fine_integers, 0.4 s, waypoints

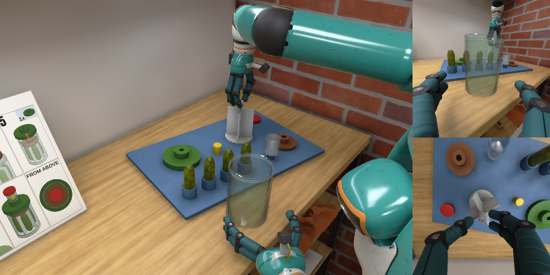R 459 -495 140, -1 0 -100, 35 94 -1, 26, tips 0 -22 146, 12 21 147, -12 21 147. L 318 -95 62, 51 -86 -2, -86 -51 1, 122, tips 0 70 145, 12 -69 147, -12 -69 147. Base. Camera 265 471 609, 25 -81 -53, -95 -31 2
45875,-49459,13978,-5580,-30829,58,2597,0,-2225,14574,1151,2082,14679,-1152,2082,14679,31825,-9542,6234,16146,-9103,15691,12167,0,6980,14543,1151,-6922,14683,-1151,-6872,14656,0,0,0

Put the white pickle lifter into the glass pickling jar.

45954,-49431,14081,-5716,-30808,61,1383,0,-1531,14574,1151,1582,14679,-1152,1582,14679,31843,-9530,6234,16163,-9116,15669,12157,0,6980,14543,1151,-6896,14690,-1151,-6877,14650,-1,39,5
